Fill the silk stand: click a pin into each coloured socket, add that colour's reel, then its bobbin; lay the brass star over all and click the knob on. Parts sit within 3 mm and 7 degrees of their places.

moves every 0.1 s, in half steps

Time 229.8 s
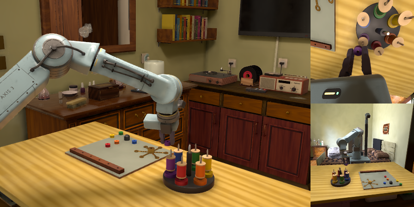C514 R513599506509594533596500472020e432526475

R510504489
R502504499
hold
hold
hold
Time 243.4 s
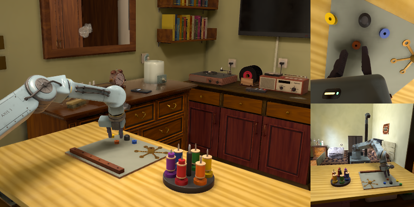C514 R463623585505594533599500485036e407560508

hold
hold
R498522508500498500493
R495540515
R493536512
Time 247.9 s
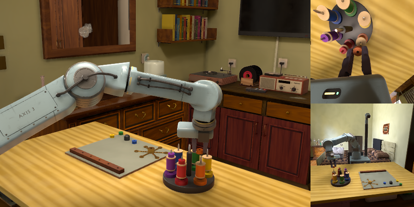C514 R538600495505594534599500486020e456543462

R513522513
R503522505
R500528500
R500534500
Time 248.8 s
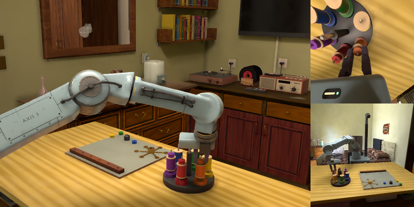C514 R539609496505594534599500486020e458548463

hold
R500502500500500500510
hold
hold
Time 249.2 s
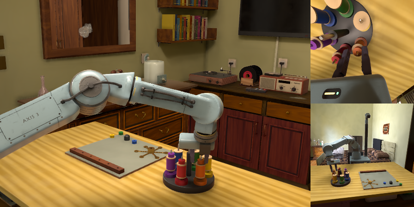C514 R539609496505594534599500486031e458548463

hold
hold
hold
R504492500
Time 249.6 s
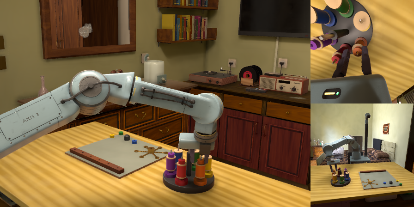C514 R539609496505594534599500486031e458548463

R507478500
R503456501
R495438508500500500506
R478436533
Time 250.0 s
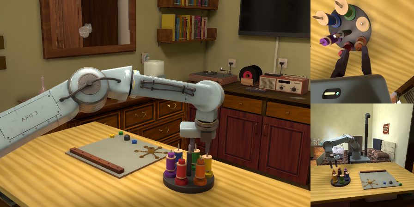C514 R539598497505594534599500485037e458546462

R462452560503502501500e465474534
R449482580504504500500
R445510585505504497500
R445526588505504497500
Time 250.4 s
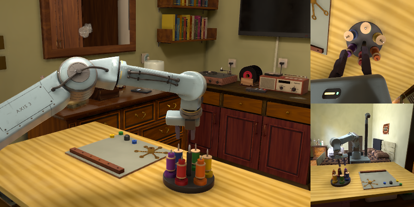C514 R528596514507593537599500483037e449541471

R445530588504504500500
R445532585504504500500
R444532586504504500500
R442530587504504500500
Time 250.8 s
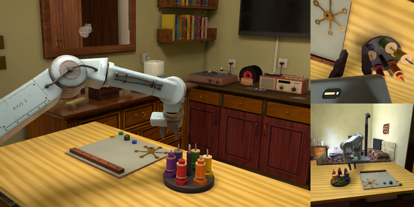C514 R516603533508591540598500480037e439541481

R445532588504504500500
R446532587506504498500
R445532588506504498500
R442532587
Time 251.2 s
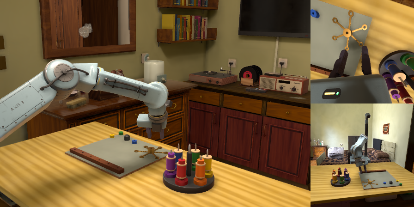C514 R504610552510590543597501477037e431545490

R444532586503502498500
R444532586506504498500
R445530588506504498500
R445532585506504498500
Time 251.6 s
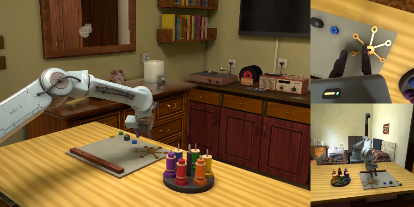C514 R492617571512588545597500474037e423553498

R445532585
R453526571504502500500
R465520553504502500500
R480510532
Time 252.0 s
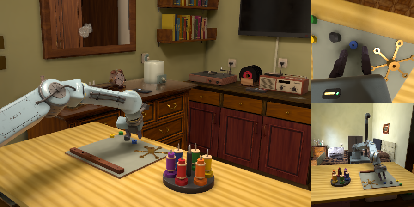C514 R482622585513587547596501472037e419562504

R491506515
hold
hold
hold
R498520508501502497493
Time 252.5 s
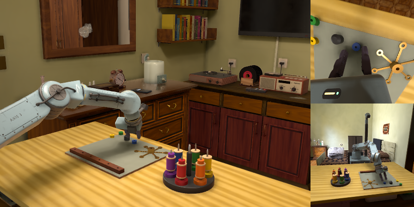C514 R482623586513587548596501472037e419564504

R495536515
R493532514
R496510505
R496502500
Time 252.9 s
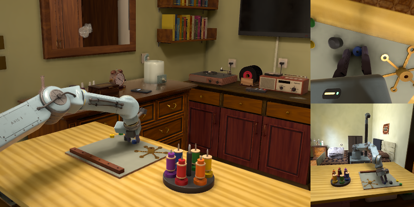C514 R481628588515587548596500471030e419568506

hold
R500500500
R502500499500500500488
hold
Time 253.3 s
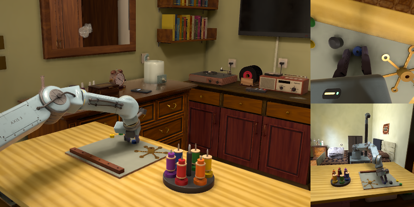C514 R480628588515587548596500471028e418568506

R500500500
hold
R500500500500500500494
hold
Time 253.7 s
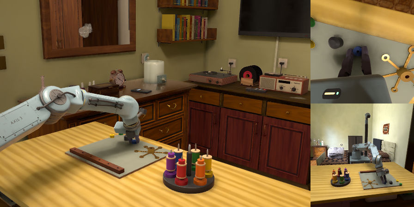C514 R480628588514587548596500471021e418568506

hold
R500486500
R502472496
R514468474e494470494
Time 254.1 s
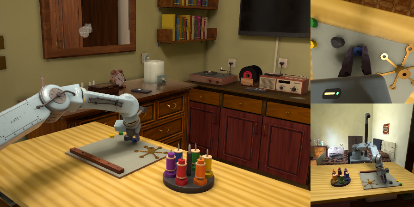C514 R481626588515587548596500471021e418566505

R531474449
R543470427
R549464417
R549464414
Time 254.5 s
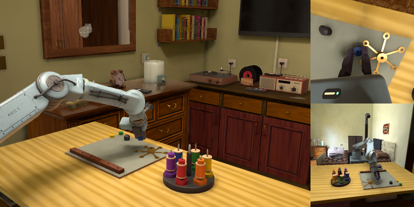C514 R489619574515586548596500472021e419554501

R551464413
R551464413
R551464413
R551464413
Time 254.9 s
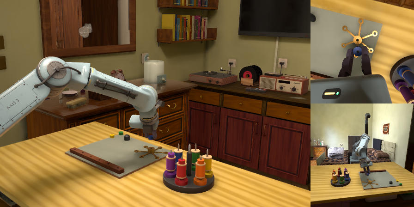C514 R498612557515586548596500472021e425542492

R549466414
R549466414
R552464410
R551466413
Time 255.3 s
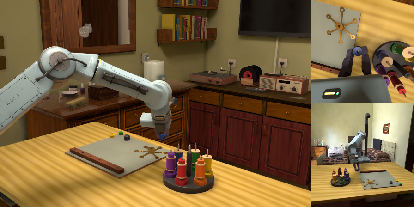C514 R511603536515586548596499472021e431534483

R549470414e528482463
R542478428
R532490446
R520500468
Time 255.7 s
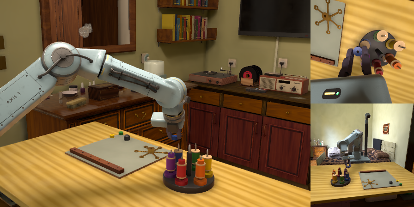C514 R520598520515586548596500472021e437532475

R507504486
R501504497498502501500
hold
R501500502500500500500
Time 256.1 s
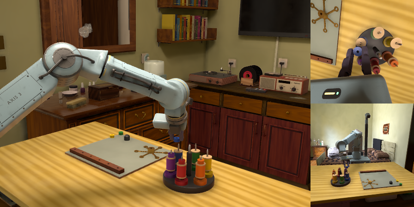C514 R521599518514587548596500471021e438532475

R500500500
hold
R499502503
R508506512503500501500
R512514519
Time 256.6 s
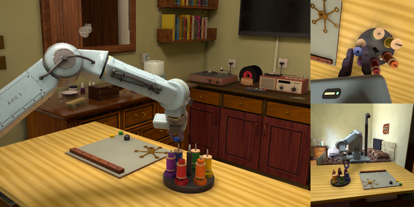C514 R521599519514586548596500471021e439533475

R509522513501500502500
R503524505
R502530499
R502534499
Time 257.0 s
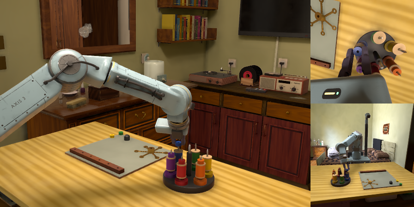C514 R523605521514586549596501471021e441537476

R500528500
R500516500
hold
hold
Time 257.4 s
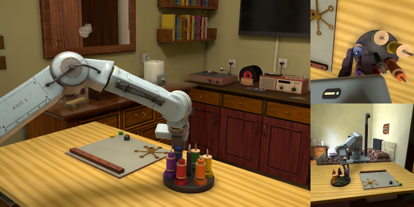C514 R523609521514586549596501471021e442538476

R500504500500500500510
hold
R500502500
hold
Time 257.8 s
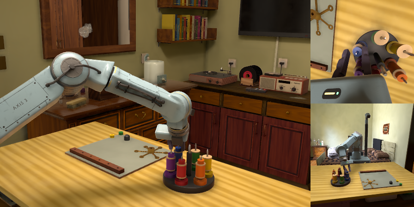C514 R523609521514586549596501471031e442538476

hold
hold
R503490498
R503480501
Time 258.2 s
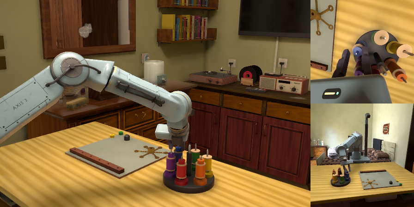C514 R523608521514586549596501471031e442538476

R493462512
R477454531502498499506
R454466558504498500500
R438492578504496500500
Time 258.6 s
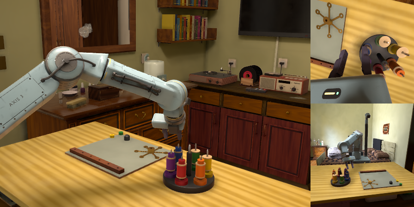C514 R518600527514585550596501472037e437534478

R432512586503496498500
R432520586503496498500
R431524585504496500500
R432524584504496500500
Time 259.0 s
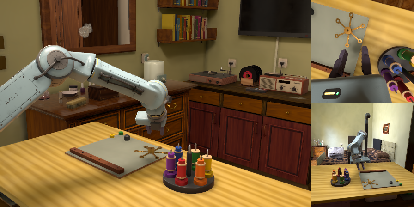C514 R503604546513584553597501475037e427535486

R431524585503496498500
R431526585503496498500
R431526585504494500500
R432524584506494498500e460530538
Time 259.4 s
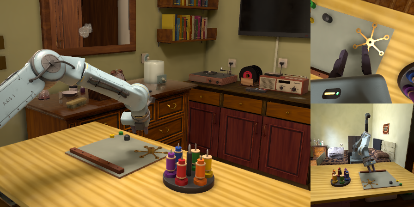C514 R490609562512582555598501478037e419539494

R432524584e458534539
R430524588504496500500e461536535
R432524584504496500500
R432526584506496498500
